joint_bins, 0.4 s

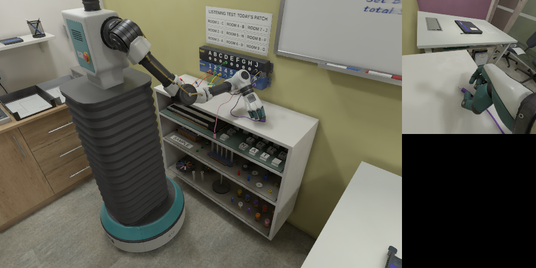R joints 25 24 63 -24 -92 128, 446 -577 884, 28 -31 -91, -67 -74 5, 11, tips 17 28 106, 18 66 107, 6 43 74, -10 40 66, -21 39 59. Torso joints 413. Base. Camera -524 -1075 1549, 59 56 -58, 67 -74 -3

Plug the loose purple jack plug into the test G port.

128 127 127 128 129 129 30 128 128 128 128 128 128 128 128 128 128 128 128 128 128 128 128 128 128 128
